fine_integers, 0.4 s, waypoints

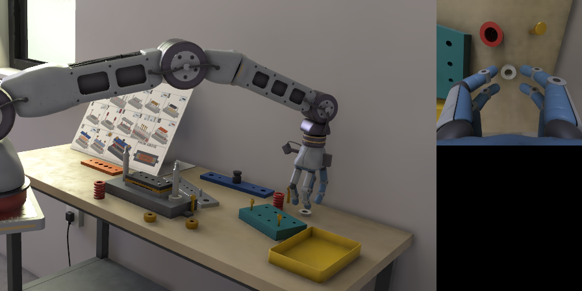R 1055 -127 843, 0 0 -100, 91 41 0, 37, tips 19 -26 146, 18 26 146, -18 27 146, -18 -26 147. Camera 214 -1160 1308, 46 85 -25, 89 -46 8
105535,-12719,84310,17083,26320,-39,3667,1873,-2646,14613,1842,2621,14636,-1842,2670,14623,-1842,-2610,14660

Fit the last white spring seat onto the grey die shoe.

105446,-12703,81770,17085,26324,-41,2720,1873,-2198,14539,1842,2014,14523,-1842,2062,14510,-1842,-1867,14537
